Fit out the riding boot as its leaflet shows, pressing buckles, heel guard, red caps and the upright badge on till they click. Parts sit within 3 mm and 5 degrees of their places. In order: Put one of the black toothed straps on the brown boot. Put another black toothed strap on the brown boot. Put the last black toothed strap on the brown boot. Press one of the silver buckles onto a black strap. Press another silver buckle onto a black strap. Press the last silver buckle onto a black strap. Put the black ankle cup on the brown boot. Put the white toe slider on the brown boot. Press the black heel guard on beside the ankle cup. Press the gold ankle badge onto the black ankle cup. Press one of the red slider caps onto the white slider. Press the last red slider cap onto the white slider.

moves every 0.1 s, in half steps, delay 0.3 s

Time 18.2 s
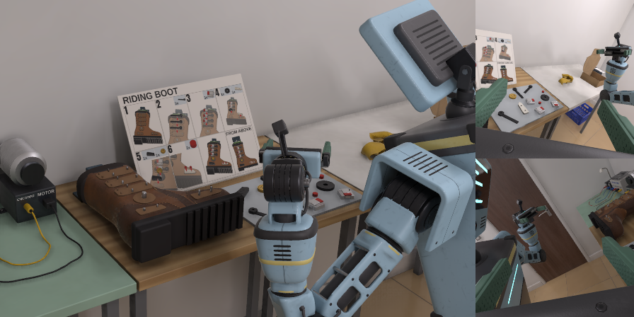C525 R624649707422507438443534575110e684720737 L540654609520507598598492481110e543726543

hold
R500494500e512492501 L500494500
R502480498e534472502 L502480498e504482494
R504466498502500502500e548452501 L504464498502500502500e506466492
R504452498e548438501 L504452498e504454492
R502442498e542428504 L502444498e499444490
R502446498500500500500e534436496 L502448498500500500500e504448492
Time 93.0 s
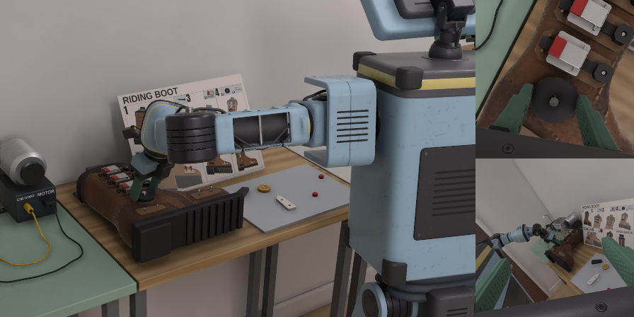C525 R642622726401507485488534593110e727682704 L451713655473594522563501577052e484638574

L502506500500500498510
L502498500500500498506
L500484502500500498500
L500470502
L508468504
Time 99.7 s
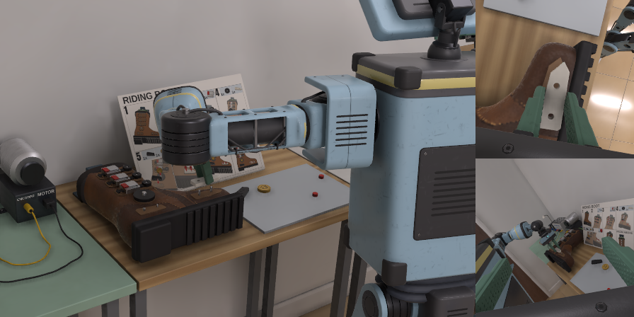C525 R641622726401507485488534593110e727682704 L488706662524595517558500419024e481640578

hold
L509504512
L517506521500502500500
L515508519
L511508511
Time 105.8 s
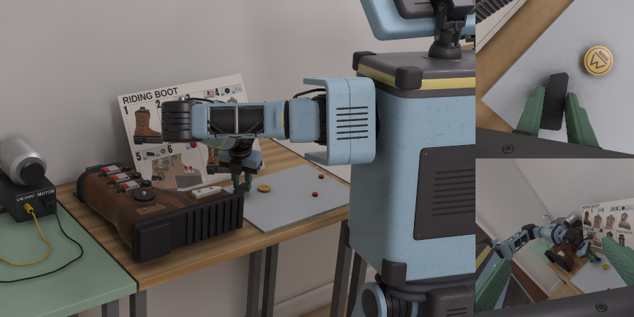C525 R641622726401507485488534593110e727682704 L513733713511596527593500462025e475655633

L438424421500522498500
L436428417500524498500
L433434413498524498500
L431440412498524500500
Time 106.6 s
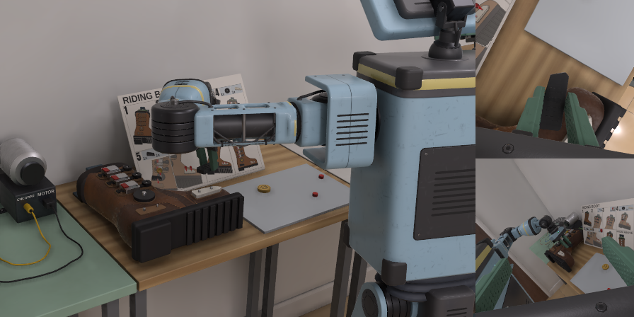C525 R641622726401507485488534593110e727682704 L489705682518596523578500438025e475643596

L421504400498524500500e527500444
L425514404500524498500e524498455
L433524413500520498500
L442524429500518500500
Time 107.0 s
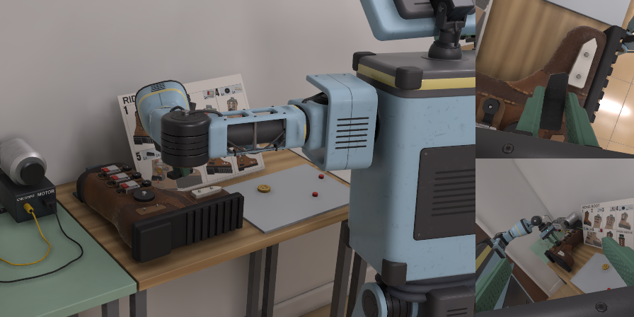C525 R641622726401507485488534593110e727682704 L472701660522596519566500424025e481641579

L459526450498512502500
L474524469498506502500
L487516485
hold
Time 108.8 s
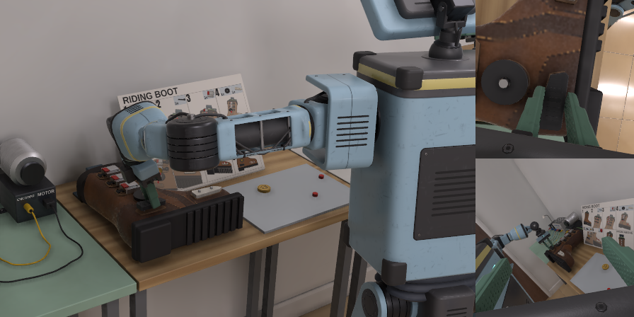C525 R641622726401507485488534593110e727682703 L458712641525596515552500415025e485641572

L502522502
hold
hold
L502508502
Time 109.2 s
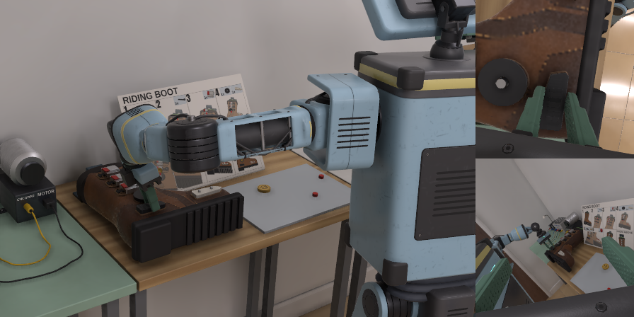C525 R642622725401507485488534593110e727682703 L458714641524596515552501415025e485642572

L502498500
L502494500
hold
hold
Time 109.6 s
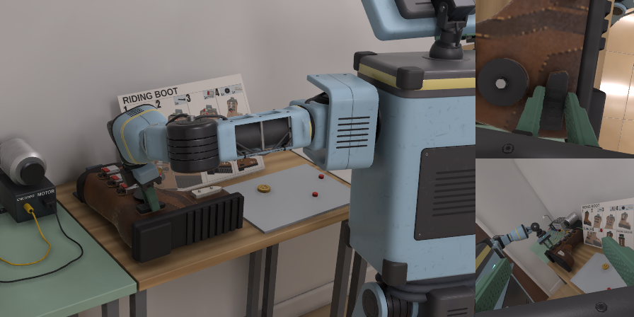C525 R641622726401507485488534593110e727682703 L458714641524596515552500415025e485641572

hold
L502496500500500498510
L502496500500500498506
L500488500
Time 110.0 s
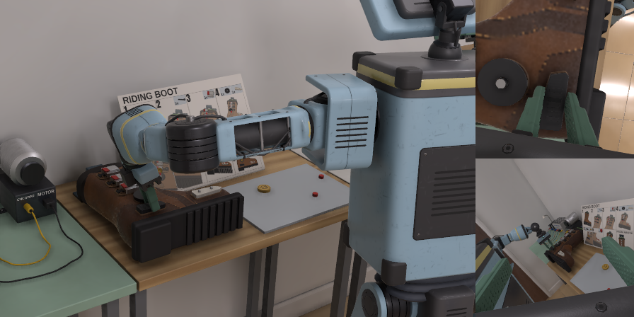C525 R641622726401507485488534593110e727682704 L458714641524596515552500415025e485641571

L500476502
L506472508
L519474519
L536478538500496500500
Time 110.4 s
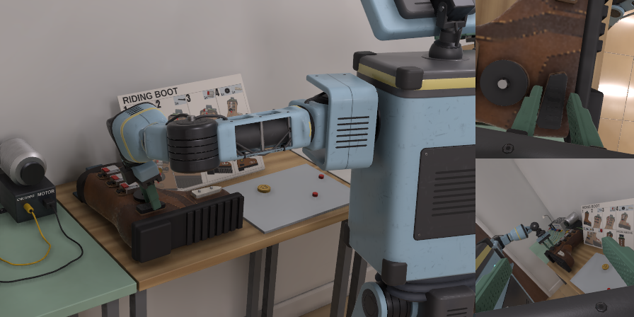C525 R641622726401507485488534593110e727682704 L459711641525596515552500415031e485641571

L551482557500492500522
L566486575500480502500
L575490584500470502500e484506529
L579492586500464500500e480510539
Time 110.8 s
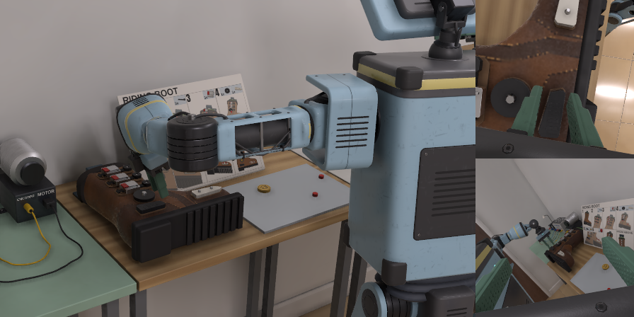C525 R641622726401507485488534593110e727682704 L464706647525596516554500416031e485641572

L579496588500462500500
L579500588500462500500
L579502588500462500500
L579510586500460500500
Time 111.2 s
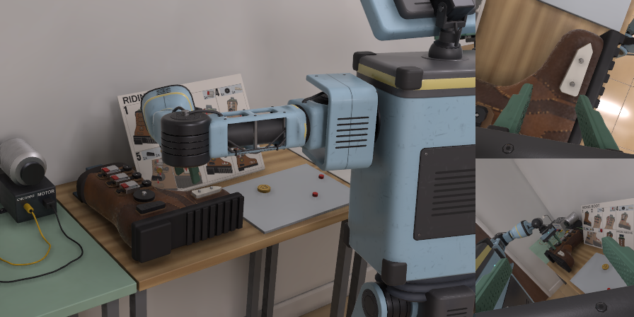C525 R641622726401507485488534593110e727682704 L480704665520596520571500430053e481641578

L577516586502460502500
L577522584502462502500
L577530584502462500500
L572540582502460500500e498520620
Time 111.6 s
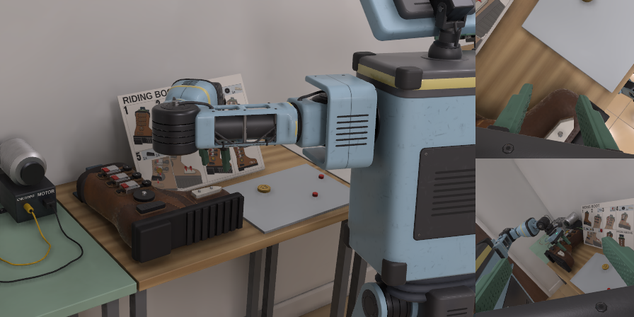C525 R641622726401507485488534593110e727682704 L497706685514596525588500453053e475643594

L568550578500460500500e508522622
L566558575502462500500e518530619
L566568569502462500500
L555564559502466502500
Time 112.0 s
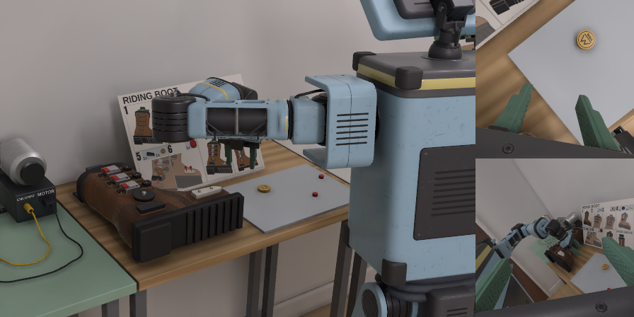C525 R641621726401507485488534593110e727682704 L515714705505596529599500483053e473648625

L545554550500472502500
L530546534500482500500
L519536521502490500500
L506520508
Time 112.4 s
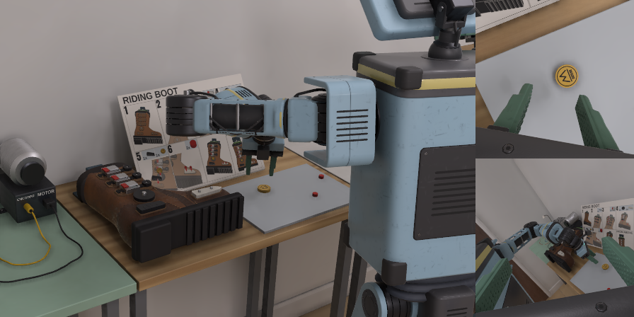C525 R641622726401507485488534593110e727682704 L526727717498596529600500505053e478655643

hold
hold
hold
L500514504
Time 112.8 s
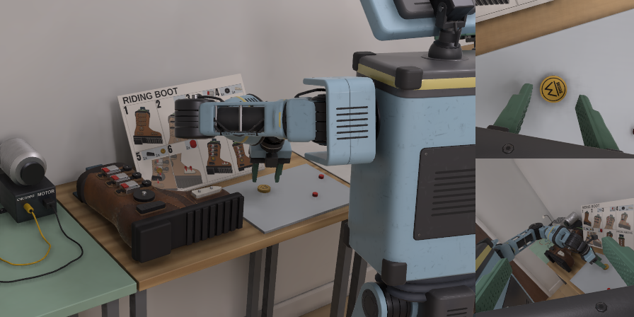C525 R641622726401507485488534593110e727682704 L530733721496596529599500512053e482660651

L500528508
L500532508498500498500
L498526508
L498518504500500500500
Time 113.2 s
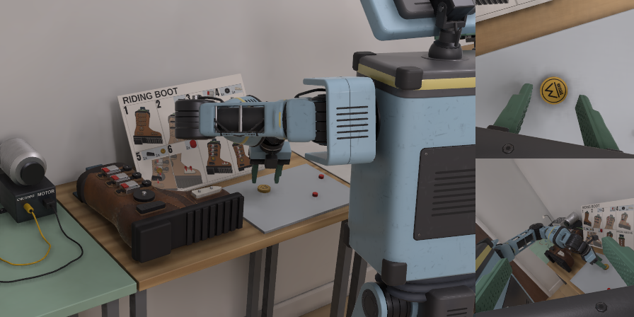C525 R641622726401507485488534593110e727682704 L530736722496596529599500512053e483661651

L500510502
hold
hold
L500500500500500500475
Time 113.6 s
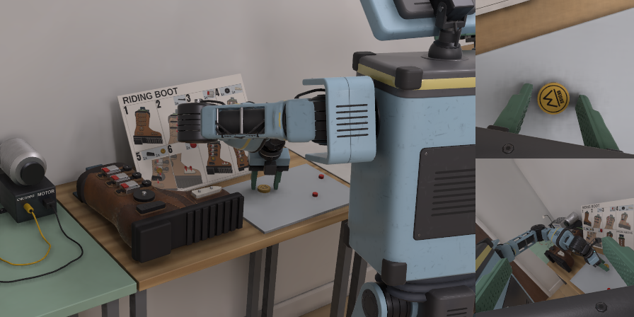C525 R641622726401507485488534593110e727682704 L530740723497596529599500512053e484663652

hold
hold
hold
hold
hold
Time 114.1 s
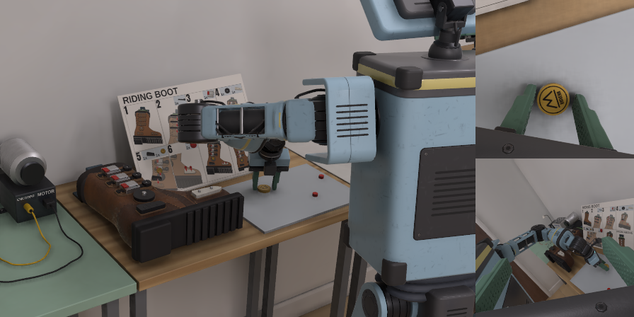C525 R641622726401507485488534593110e727682704 L530740723497596529599500512037e484663652

L500484500e498486502
L496466498
L481450485500504500500
L462448464500512500500
L439446447500528500500
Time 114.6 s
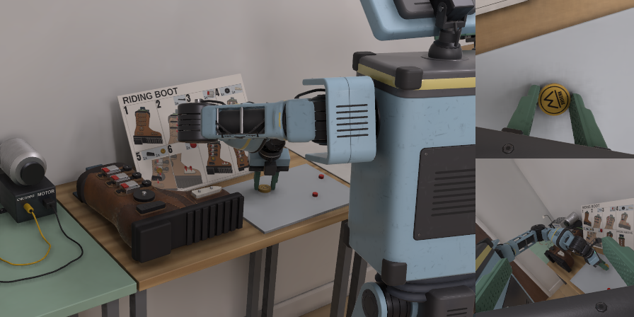C525 R641622726401507485488534593110e727682704 L529738723497596529599500512037e483661652

L424448436498542498500
L420452430498548498500
L420454430498552498500
L420456430498554498500
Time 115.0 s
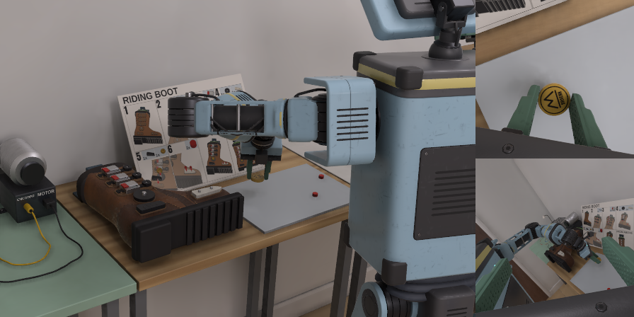C525 R641622726401507485488534593110e727682704 L522728716499596529600500501037e478655641

L420456430500554500500
L418458428500552500500
L418460428498552498500
L416464426498554498500
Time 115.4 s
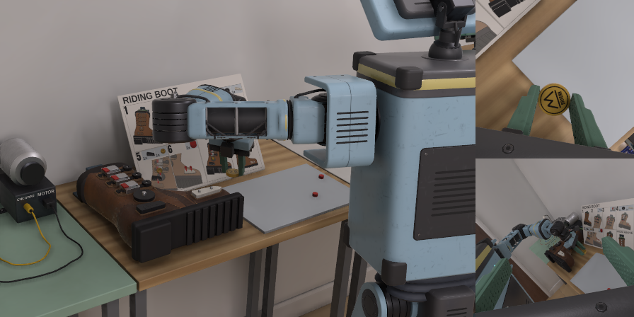C525 R641622726401507485488534593110e727682704 L502716699512596527592500460037e473646611

L416466426500554500500
L416472426500554500500
L414478426498554500500
L412486425498554498500e505502478
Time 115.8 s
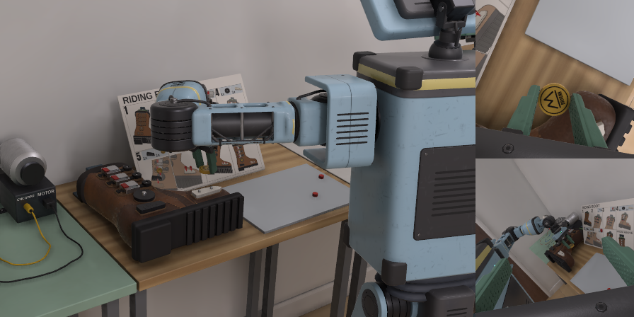C525 R641622726401507485488534593110e727682704 L484708683522596520569500428037e475643595

L414494426500552500500
L422502434500546500500
L435510443498540500500
L454516460498526500500
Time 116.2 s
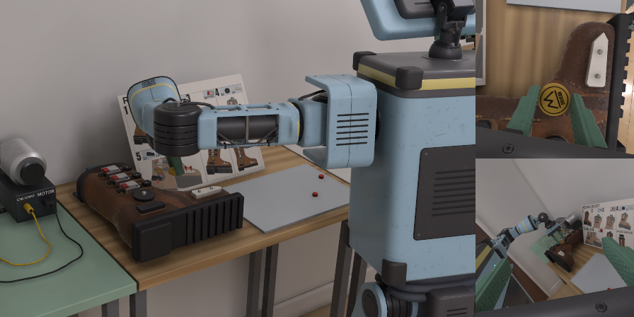C525 R641622726401507485488534593110e727682704 L468703669527595512541500409037e476642590

L471522476500514502500
L485516489500506502500
hold
L500500500
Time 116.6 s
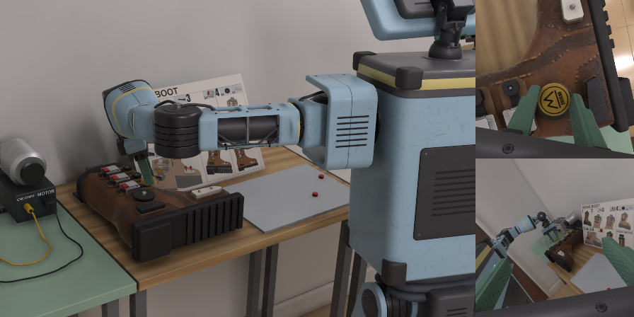C525 R641622726401507485488534593110e727682704 L454705656530595504514500401037e477642590

hold
L500502500
L500508500
L502514502500502500500
L502514502
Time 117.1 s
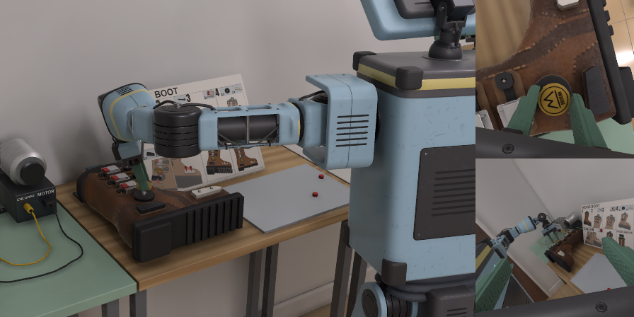C525 R641622726401507485488534593110e727682704 L452707655529596503511500401037e477642590

L500512500
L500510500
L500512500
L500520500
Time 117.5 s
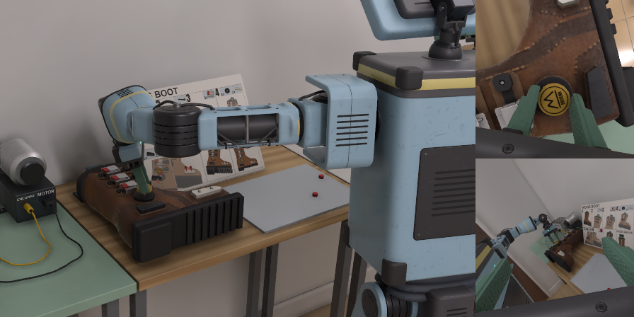C525 R641622726401507485488534593110e727682704 L452709655529596503510500401037e476642590

L502524500
L502522500
hold
hold
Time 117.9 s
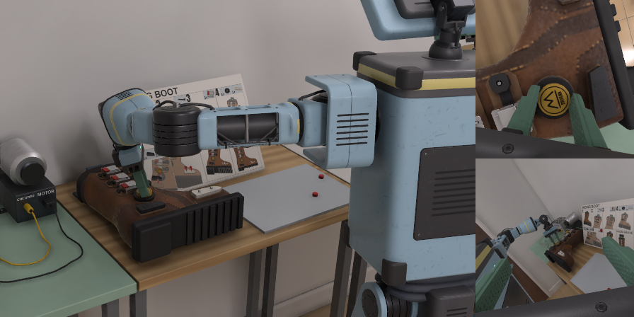C525 R642622725401507485488534593110e727682703 L452711655529596503510500401037e476642591

hold
L502508500
L500496500
L500494500
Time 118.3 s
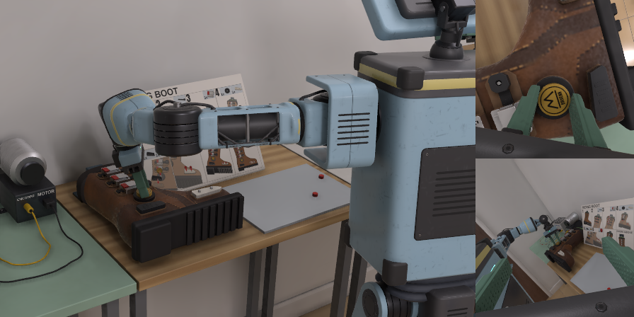C525 R642622726401507485488534593110e727682703 L452712655529596503510500401037e476642591

hold
hold
hold
L500496500498500500510
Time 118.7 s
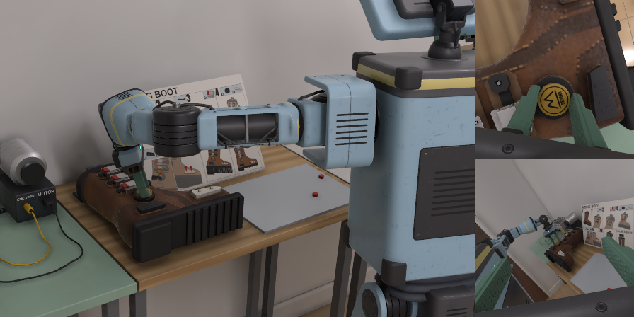C525 R641622726401507485488534593110e727682704 L452712655529596503510500401037e477642590

L500496500498500500506
L500486500
L502476500
L512472505
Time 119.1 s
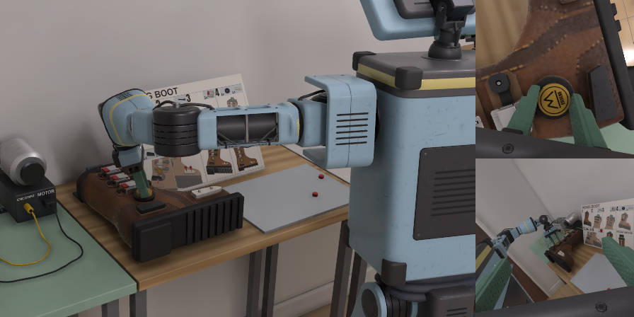C525 R641621726401507485488534593110e727682704 L452711655529596503510500401042e476642590

L527474513
L549478525500496500500
L572484536500490500488
L591490547500482500500
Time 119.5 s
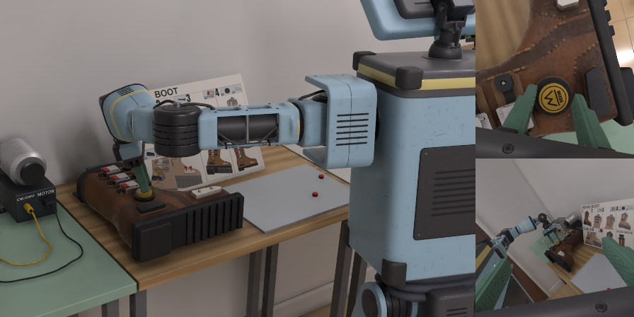C525 R641622726401507485488534593110e727682704 L453707655529596503510500401043e477642590

L603494555500472500500e498504504
L609498556500466500500e497508510
L609502558502466500500
L609508558502464500500
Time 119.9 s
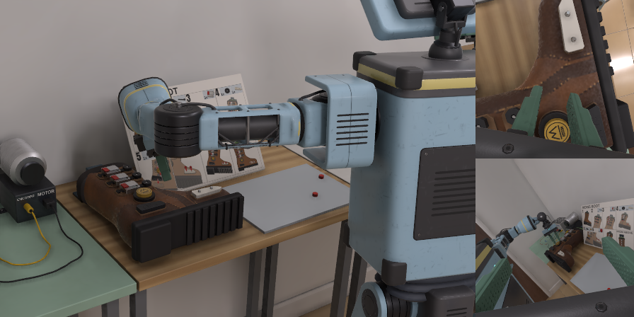C525 R641622726401507485488534593110e727682704 L468703663528596505518500402031e477641589

L609512556500464500500
L609516556500464500500
L607520556502464500500
L605526557502464500500
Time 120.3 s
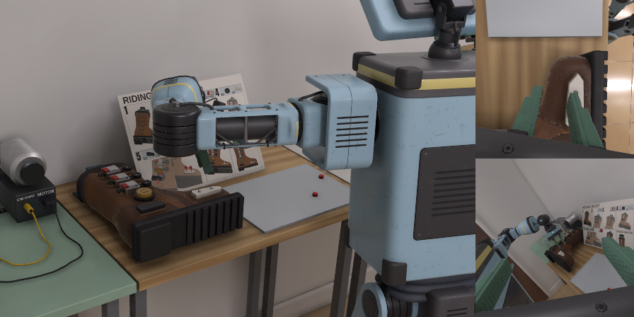C525 R641622726401507485488534593110e727682704 L494704677526596513545500411031e475643596

L605530557500464500500e493514598
L605534555500462500500
L603536555502462502500
L601544553502464500500
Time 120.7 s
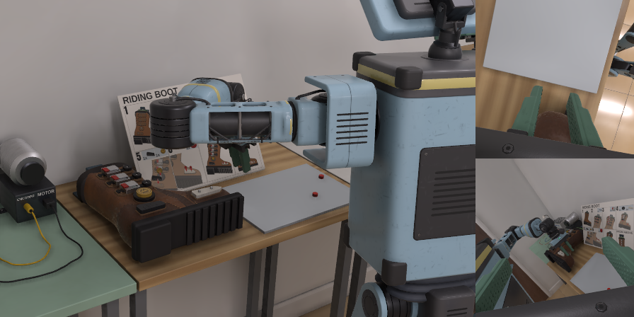C525 R641622726401507485488534593110e727682704 L518709689522596519567500425031e473646614

L601546555502464500500
L601548555502462500500e549542626
L599548553502464500500
L587544545502468500500
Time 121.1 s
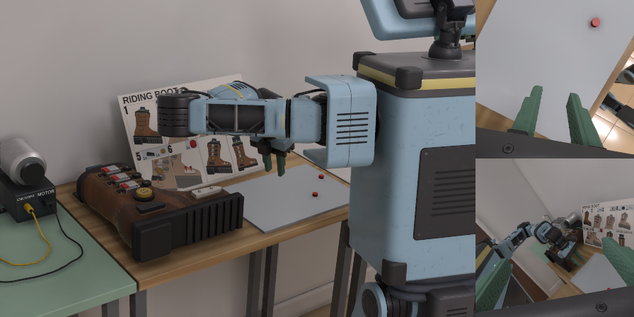C525 R641622726401507485488534593110e727682704 L540718701516596524584500446031e477654641

L572542536502474500500
L552536527502482500500
L533530516500492500500
L514516507500496500500
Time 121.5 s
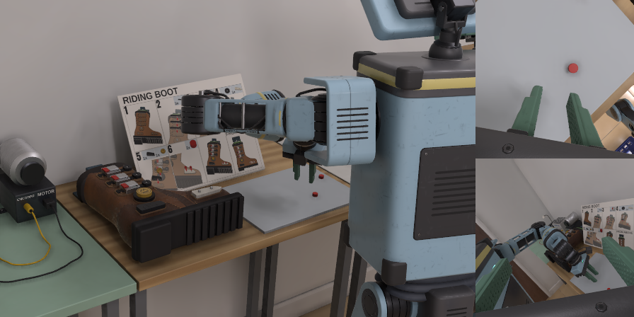C525 R641622726401507485488534593110e727682704 L558727711510596527594500466031e487661659

hold
L500500500
hold
L500504502
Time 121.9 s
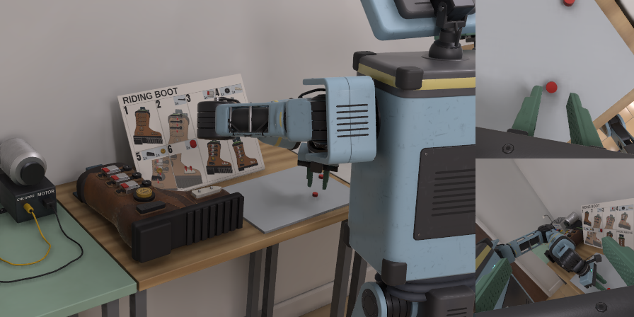C525 R641622726401507485488534593110e727682704 L566733715507596528597500474031e495667667

L496514506
L496526508
L498530508e504508504
L500526508
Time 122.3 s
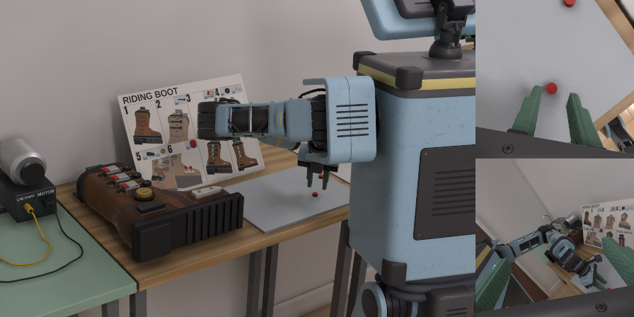C525 R641622726401507485488534593110e727682703 L566734716507596528597500475031e495668667

L502518506
L502510504
hold
hold
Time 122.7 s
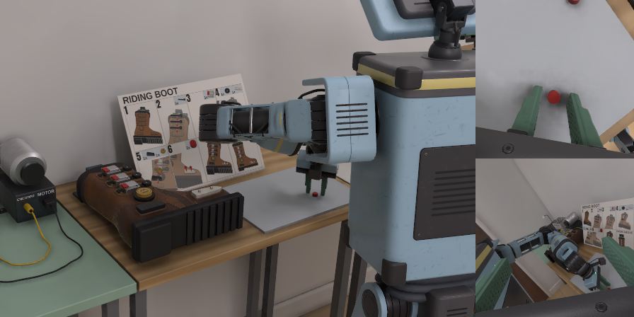C525 R641622726401507485488534593110e727682704 L566740717507596528597500474031e497670667

L500500500500502500469
hold
hold
hold
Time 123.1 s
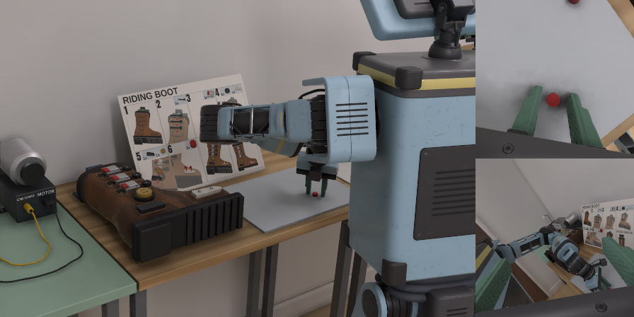C525 R641622726401507485488534593110e727682704 L566740718508596528597500474028e497670668

hold
hold
L500484500
L496466498
L479454487
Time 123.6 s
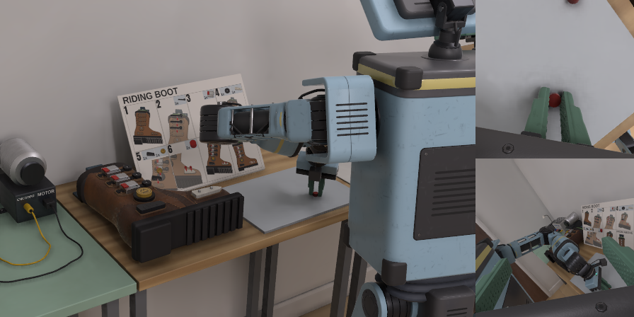C525 R641622726401507485488534593110e727682704 L566740718508596528596500474015e497670667

L460450472500498500500
L440446457
L423448444498496500500
L415450438e437452405
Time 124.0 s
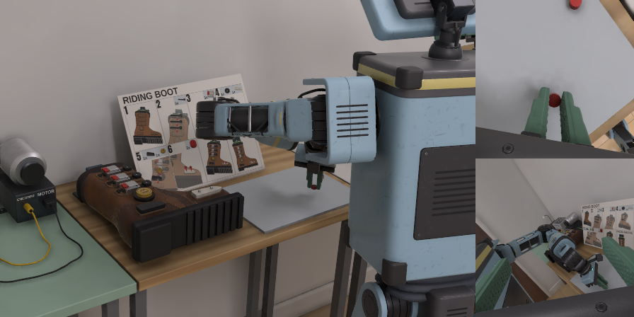C525 R641622726401507485488534593110e727682704 L563733716508596528596500474015e494667666

L413454439498496500500e444450395
L413456439e452454384
L413458439498496500500
L413458437
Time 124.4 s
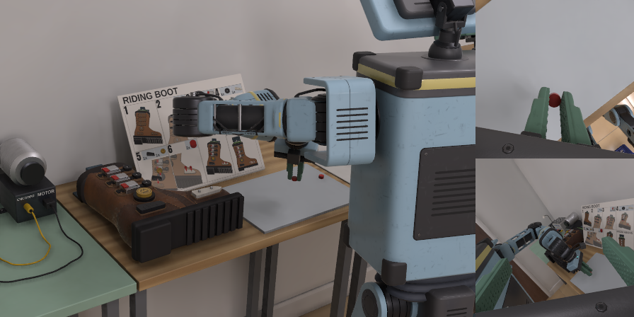C525 R641622726401507485488534593110e727682703 L544720702507596528597500477015e479655644

L413458437500496500500
L411464437500496498500
L411468437
L408472435498496500500
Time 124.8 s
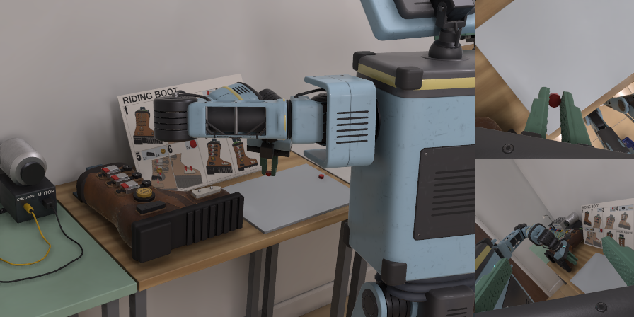C525 R641622726401507485488534593110e727682703 L526711688506596529598500479015e473647616

L408476435
L408486435500496500500e540486390
L408494435500496500500
L417504440
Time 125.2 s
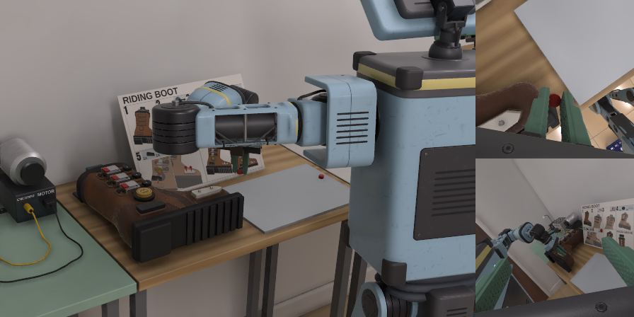C525 R641622726401507485488534593110e727682703 L508705676506596529598500481015e476642594

L431512450498498500500
L450516465
L469520480
L485514491
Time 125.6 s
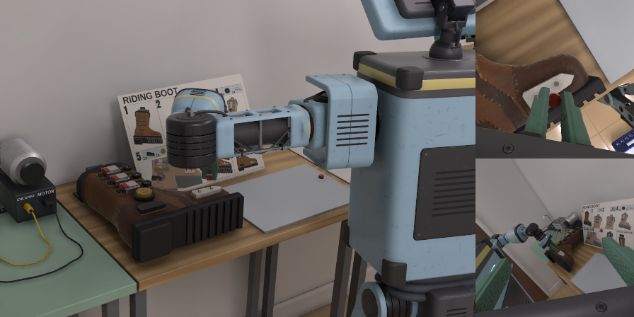C525 R641622725401507485488534593110e727682703 L490704662505596529599500484015e484639573

hold
L500500500
hold
L502502502
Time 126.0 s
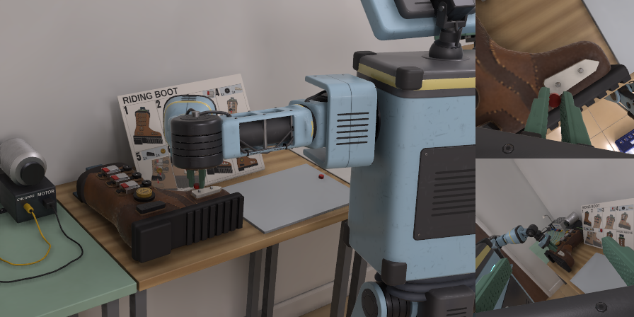C525 R641622726401507485488534593110e727682703 L484707658505596529599500484015e487638569

L505504512
L507506522
L507508520
L505508512
L502508506
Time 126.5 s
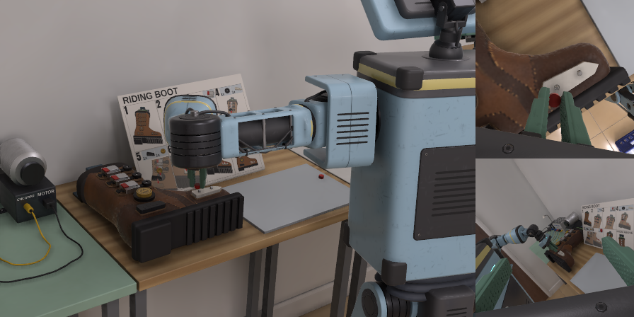C525 R641622725401507485488534593110e727682703 L485708660504596529599500484015e486638569

L502510502e498508504
L500512500
L500514500
L500518500
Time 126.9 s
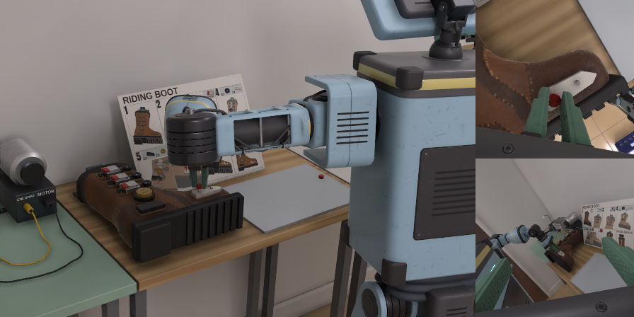C525 R641622726401507485488534593110e727682703 L485709662505596528599500484015e484638573

L500522502
L500518502
L500518504
hold
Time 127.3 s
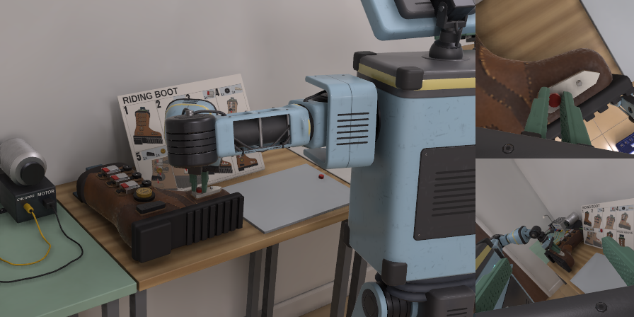C525 R641622725401507485488534593110e727682704 L485712662504596529599500484015e484639573

hold
L500508502
L500498500
L500496500
